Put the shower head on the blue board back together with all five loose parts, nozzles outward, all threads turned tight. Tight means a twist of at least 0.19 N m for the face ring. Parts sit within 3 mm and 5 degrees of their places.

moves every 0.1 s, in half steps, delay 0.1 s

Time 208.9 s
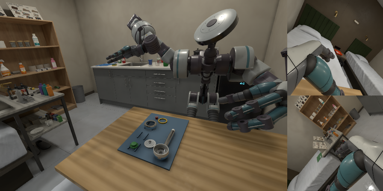C521 R451517451415524453457519588119t521486652i530630654m506630655e487462551 L554545329412537530536511592119t521513652i530370654m506370654e695600374

hold
Li499500500m500502500
Li497500500m500524498
Li494500500m500554482
Li493500499m502565454
Lm503546449
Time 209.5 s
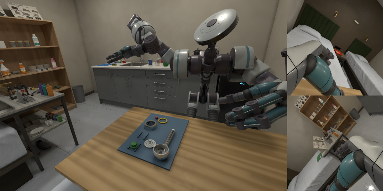C521 R451517451415524453456519588119t521486652i530630654m506630655e487462551 L554545329412537530536511592101t521514652i525371653m506414643e695600374

Lm502519465
hold
Lm500501493
Lm500500495
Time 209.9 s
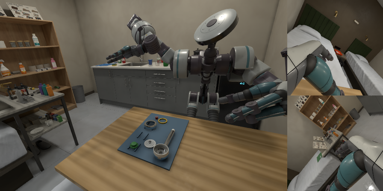C521 R451517451415524453456519588119t521486652i530630654m506630655e486462551 L554545329412537530536511592083t521514652i522374654m508446598e695600374

Ri499500500m500498500 Lm500500496
Ri497500500m500476498
Ri494500500m501446482
Ri493500499m502435454
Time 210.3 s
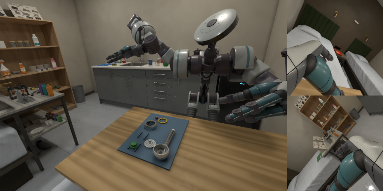C521 R451517451415524453457519588114t521486652i528629653m506613653e487462551 L554545329412537530536511592083t521514652i522374654m508446593e695600374

Rm502454449
Rm502481465
hold
Rm500499492
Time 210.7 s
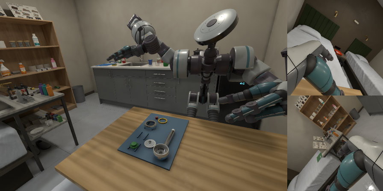C521 R451517451415524453457519588083t521486652i522626654m508555599e486462551 L554545329412537530536511592083t521514652i522374654m508446593e695600374

Ri499499500 Li500501500
R499502502498500499500t500503501i500496501 L499500502498500499500t500497501i500504501
R497508505497502498500t500507501i500494500 L497500505497502498500t500493501i499506500
R489524517489506491500t500510501i500493499e500506514 L491502518489504495500t500490501i499506499
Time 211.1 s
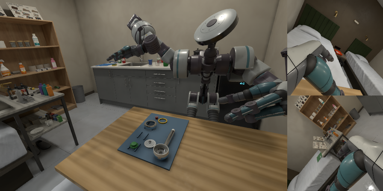C521 R451517451415524453457520588078t522488652i522620656m508554593e486463551 L554545329412538530536512592078t521512652i522381656m508446593e695600374

R477544531479512481500t500510501i500493499e503510528 L484506532482508491500t500490500i500505498
R472570546466520471500t500510500i500492499e484540547 L480510549472514484500t500490500
R471596555457528460500t500510500i500491500e483548556 L476512563463518480500t500490500i500504499
R477616554451532454500t500510499i500490495e476564558 L472518572455522478500t500490500i500507500
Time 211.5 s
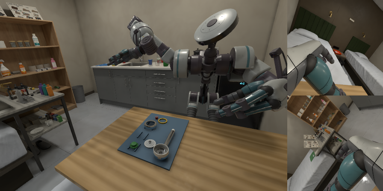C521 R447528458414529457470540586060t522502654i522610655m508554593e484469559 L551547336418549529544522587061t522498653i522388654m508446593e695597372

R488620547451536451500t500509499i501490490 L471524577452524475500t500489500i500510500
R506624535452538449500t500509493i502491485 L478530577450526474500t500489500i500510500
R518620524455538449500t501511486i502492486 L481534576448528473500t500489500i500510500
R531612511457540448500t502510483i502491491 L487536575448528473500t500490500i500511500
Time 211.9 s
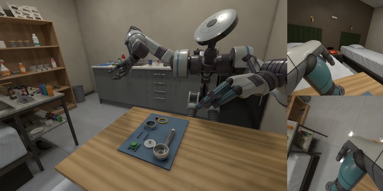C521 R445550466416541465504569572041t522513651i523596644m508554593e479482568 L547552350430568522560538570044t522487653i522399654m508446593e694593370

R543602500460542448500t502506487i502491496 L493538572448528473500t500491500i500505500
R558586488464544445500t501506493i501494499 L501542568450530474500t500498500i500505500
R572568478467544445500t500508498i500495500 L504544563450532474500t500498500i500504500
R584550467471544443500t500510499i500497500 L509546559450532474500t500497500e509464489
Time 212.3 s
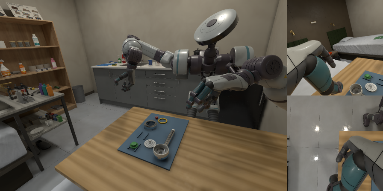C521 R454572467425561474548577542025t524524634i526586635m508554593e473497573 L546561364447585506579547540029t522476653i522407655m508446593e694587368

R594538459475544440500t500499501m500500499 L513546556452532475500i500504499
R603530453480546439500t501505498i502490497m501500496 L518546553453532474500t501486498i502514498m500500497
R609528447486546438500t500499500i500499500m501500500 L522548550453534474500t500500499i500500501m500499500
R614530443492542440500t500503500m500500501 L527548546453534474500t499502500i499496501m500500501
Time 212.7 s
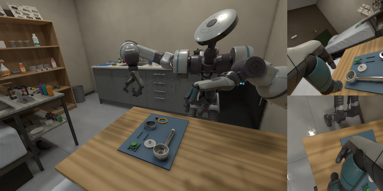C521 R477583459451585484586550503013t525532633i527578634m509554591e465510570 L550572376463591481593538501016t522468652i523418654m508446591e696580365

R615532441498540441500t500503499i499500500m500500501 L531548544454536475500t499506501m500500502
R607548446502536446500t500502500i500502501m500500501 L532544538458534477500t500502501
R593572453505530453500 L532542535459532478500i500499500
R578580465506524461500 L530526527464528481500
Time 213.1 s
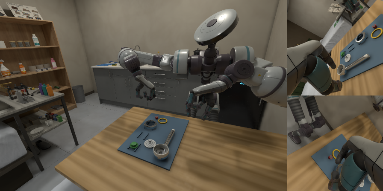C521 R500592448483598493596515476012t525534633i526581635m509554593e457525561 L555582383470588462594520472024t521473653i522411655m508446593e698577365

R467470517497490515500 L501500503500500500500
hold
R460448524
hold
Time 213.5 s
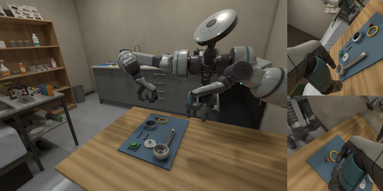C521 R499590449481598492596517477014t525534633i526582635m509554593e458521563 L555582384470588463594520471025t521473653i522411655m508446593e697577365

hold
L501498503e496514502 B500500499
L501498503e489524505
Le487530506
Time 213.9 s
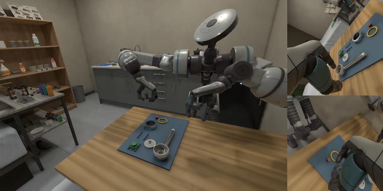C521 R498590449480598492596518478014t524534633i526582635m509554593e459521563 L555582384470588462594520472025t521473653i522411655m508446593e697580366

hold
hold
hold
hold
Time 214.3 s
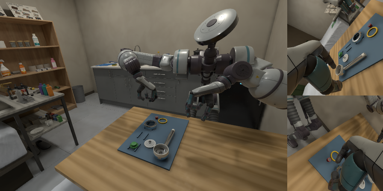C521 R498590449480598492596518478014t524534633i526582635m509554593e458521563 L555582384470588462594520472025t521473653i522411655m508446593e696582366

hold
R505506496501502498500 L503500507498500496500
R513518494502504494500 L506498513497500491500
R530542486503508485500 L509496527494500484500
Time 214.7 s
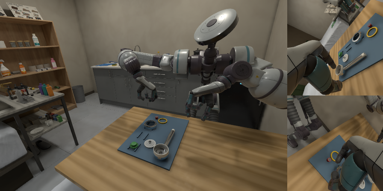C521 R499591449481598493596517477014t524534633i526582635m509554593e458522562 L556582384472588462594518472025t521473653i522411655m508446593e695580365

R546564480504514479500 L513494535492498480500
R555578474506516473500 L514494540491498477500
R554576476506516473500 L514494538491498477500
R541554481503512481500 L511494531493500481500
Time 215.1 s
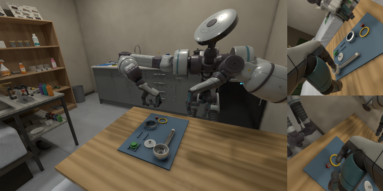C521 R507602446493600497595506470014t524534633i526582635m509554593e454530557 L558581390482588457596506472025t521473653i522411655m508446593e689575362

R492488504499498504500 L503500499500500500500
L502500501
R486476507
hold
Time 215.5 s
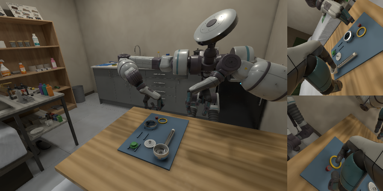C521 R509604445496600498595503468014t524534633i526582635m509554593e454532556 L559581391484588456596503471025t521473653i522411655m508446593e687574362

hold
R508500496501502496500 L497504501
R518502490500506488500 L496508502
R519514489500506488500 L493514503
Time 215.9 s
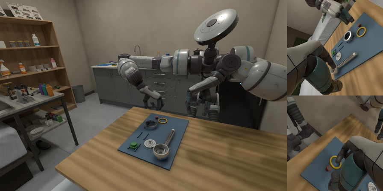C521 R511604444498600498594501467014t525534633i526582635m509554593e453534555 L559582391484588456596503472025t521473653i522411655m508446593e687575362

R515526491501506491500 L492518502
R511540495 L489520502
R505546496 L489520505
R501548498 L491518503
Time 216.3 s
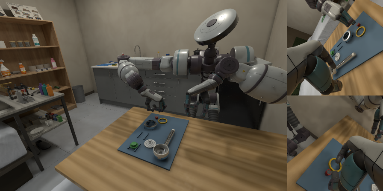C521 R514610443503600499593497464014t525534633i526582635m509554593e452538553 L557585392484589456596503472025t521473653i522411655m508446593e686578362

R500544500 L493514503
R500530500 L496508502
R502516501
hold
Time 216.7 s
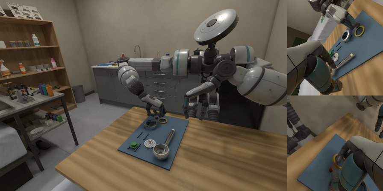C521 R514618442503600499593496464014t524534633i526582635m509554593e452540552 L556588393484588456596503472025t521473653i522411655m508446593e685579363

L500500500
hold
hold
Rt500503500i500496500
Rt499505500i500495500
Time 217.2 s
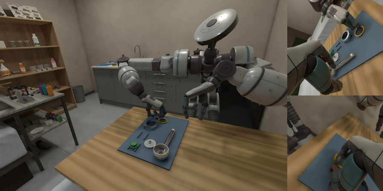C521 R514618443503600499593496464014t525534633i526582635m509554593e452540552 L556588393484588456596503472025t521473653i522411655m508446593e685579363

Rt500504500i501495500
Ri501495500
Rt500501500i501495500
Rt500502500i500495500
